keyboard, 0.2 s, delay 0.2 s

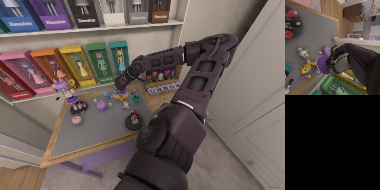R -122 358 424, -24 78 58, -78 20 -59, 19, tips 12 24 104, 19 56 105, 5 55 104, -9 36 47, -18 35 43. Base. Head -68 43. Camera 1357, -1 70 71, 100 1 0

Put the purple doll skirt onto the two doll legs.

> d11 f1 s15 k7 e3 l2 x15
